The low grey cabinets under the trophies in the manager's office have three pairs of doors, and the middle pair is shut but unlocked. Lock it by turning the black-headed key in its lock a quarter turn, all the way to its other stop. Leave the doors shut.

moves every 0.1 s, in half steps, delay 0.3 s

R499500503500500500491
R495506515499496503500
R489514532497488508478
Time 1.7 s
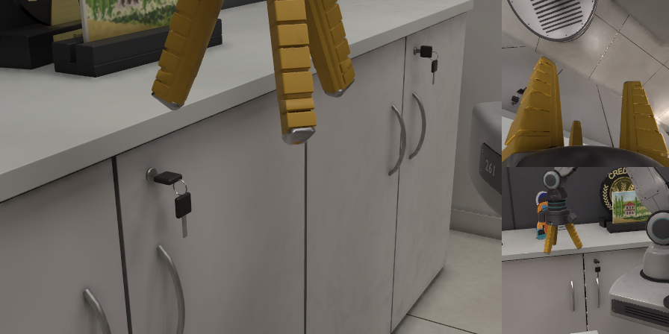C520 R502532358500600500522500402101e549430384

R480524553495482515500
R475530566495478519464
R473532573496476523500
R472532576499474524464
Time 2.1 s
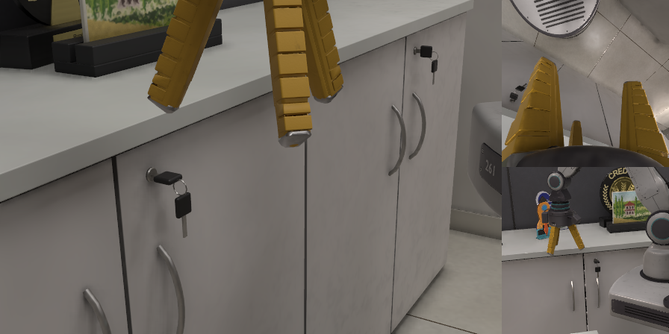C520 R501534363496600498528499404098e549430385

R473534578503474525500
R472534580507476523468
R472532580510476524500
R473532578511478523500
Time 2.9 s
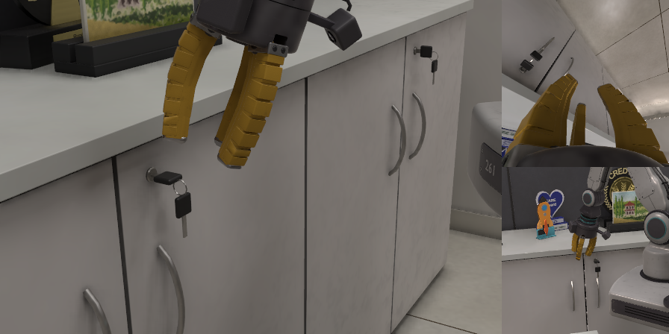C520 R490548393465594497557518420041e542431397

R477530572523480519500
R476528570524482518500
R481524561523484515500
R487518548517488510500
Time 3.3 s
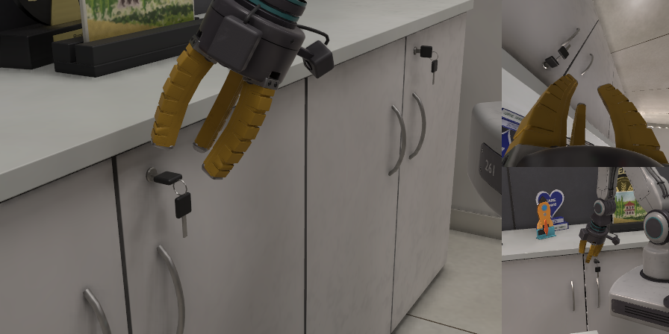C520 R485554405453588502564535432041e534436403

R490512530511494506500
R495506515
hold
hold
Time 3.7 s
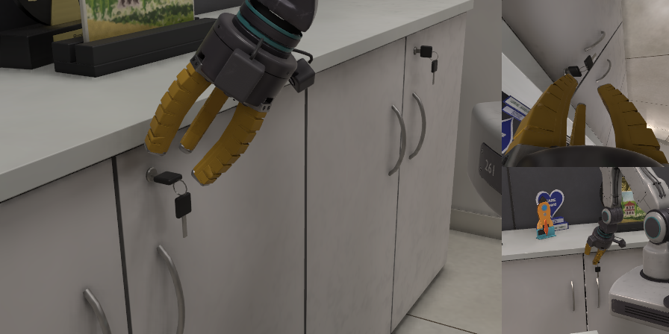C520 R481559417444582509567552446041e526443410

R501500502
hold
R500502504
R500516515500504500500
R499528524500506500500
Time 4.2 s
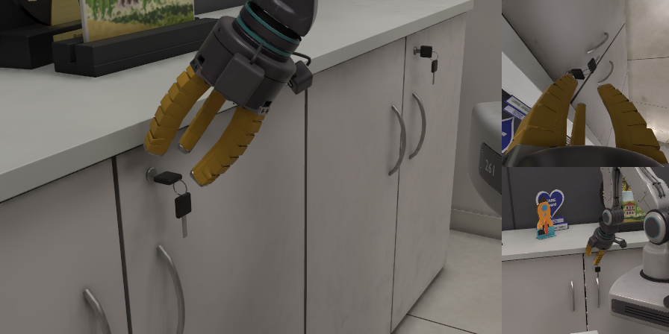C520 R481559419443581510567553448041e525444411

R500532528500508500500
R500528526500506500500
R501518519500504500500
R500512511500502500500
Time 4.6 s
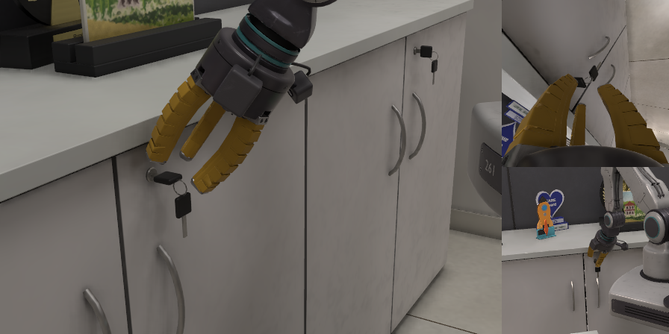C520 R481562421443581511565553446041e522447413

R500516504
R497520499
R498518494
R498516494500498500500
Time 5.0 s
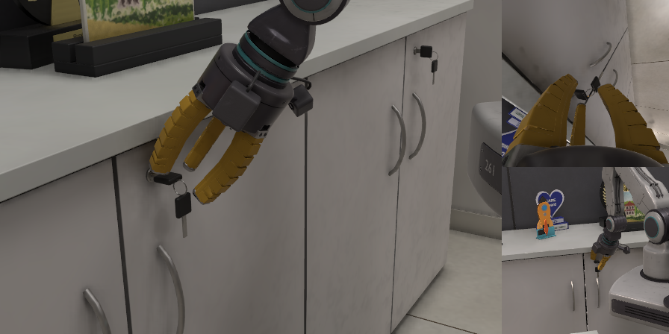C520 R481567425443581514563553444041e519451416

R495512493
R494506491500496500500
R492496490500496500500
R491490488500496500500
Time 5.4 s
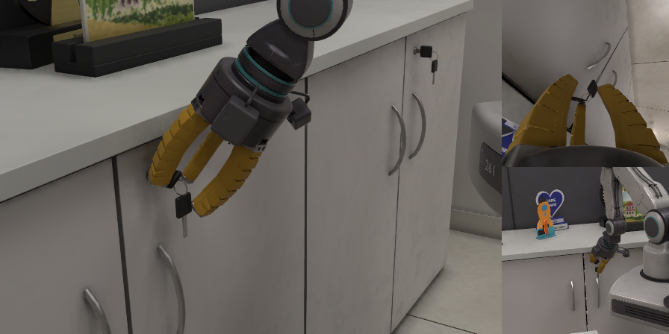C520 R480570425443581513563554444040e516454416

R491486488
R494486491500498500500
R495486493500498500500
R494484491
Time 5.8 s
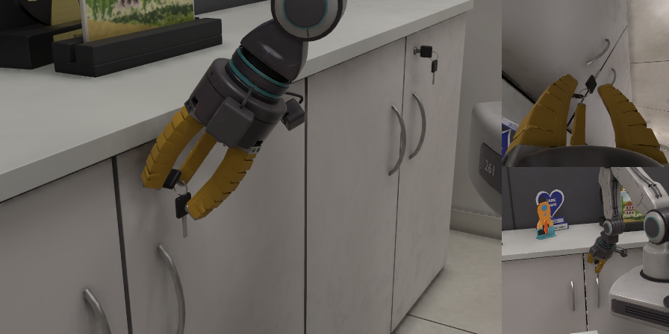C520 R479570422443581512565554446041e516454415

R494482491500496500500
R495484493
R494490496
R495494498
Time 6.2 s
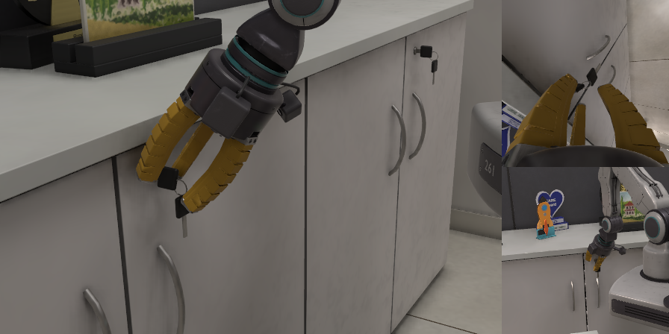C520 R478567421443581511566553447041e518452413

hold
hold
R500498504501500502500
R506496509501502502500
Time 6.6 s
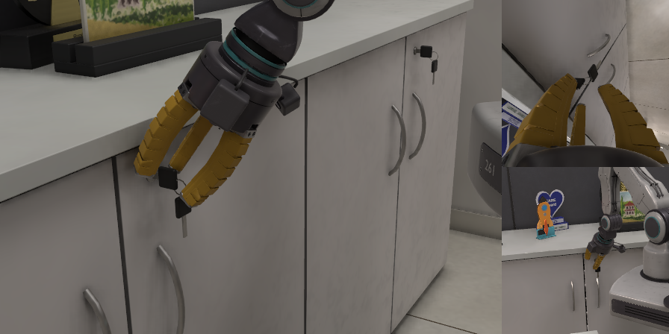C520 R478565420443582510566553447042e519450413

R517490504
R521478494
R526468483499496498500
R528460474500494494513
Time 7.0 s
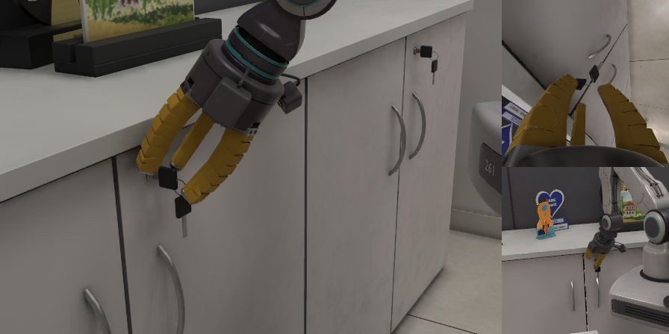C520 R478565421443581511566554447041e520449413

R531454464498490490500
R530450456498488484537
R529446448498486484500
R526440440499482487540
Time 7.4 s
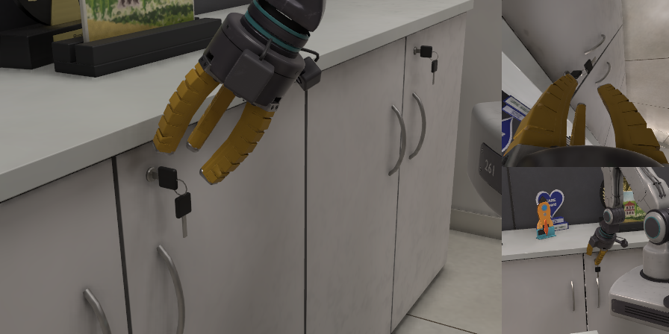C520 R484557417444583509569552449041e526443411

R526436429499478492540
R522436426499478496533
R515458451499486498500
R504486479
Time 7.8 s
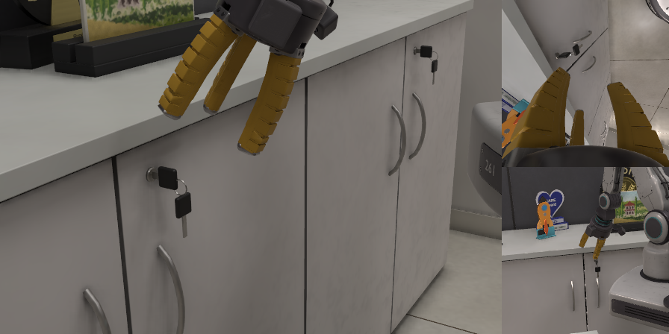C520 R490545406452588502579544457072e542431404

hold
hold
hold
hold
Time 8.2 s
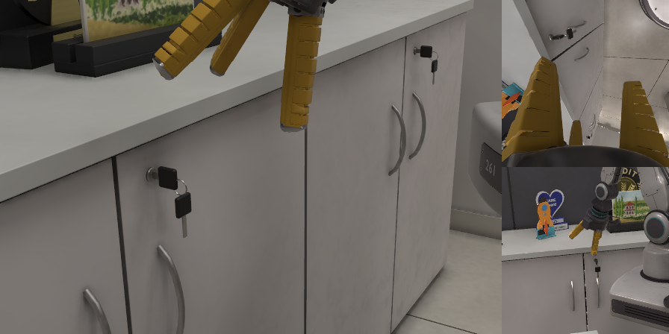C520 R493538398453588498583543464101e554426400

hold
R497500499
hold
R498500501
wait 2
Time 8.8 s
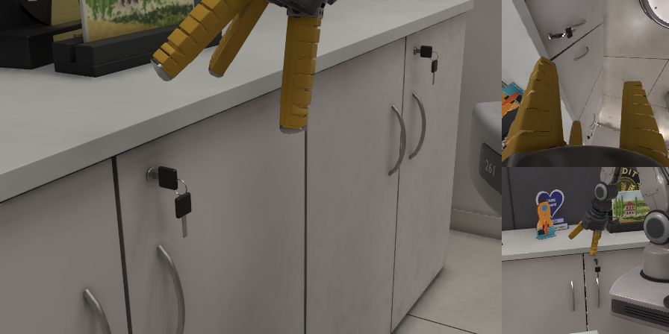C520 R493538397453588498583543464101e554426400

hold
hold
hold
hold
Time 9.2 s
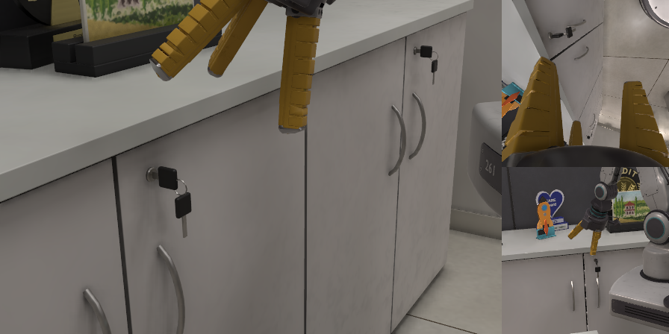C520 R493538397453588498583543464101e554426400

hold
hold
hold
hold
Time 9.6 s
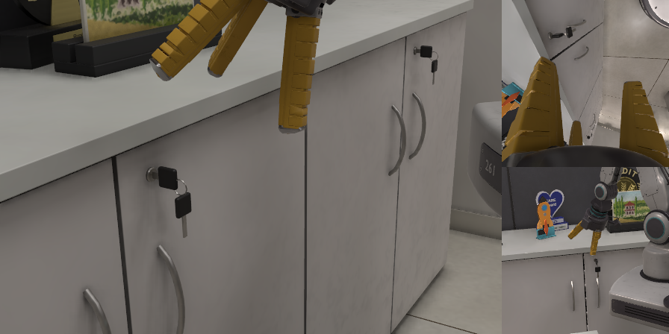C520 R493538397453588498583543464101e554426400

done
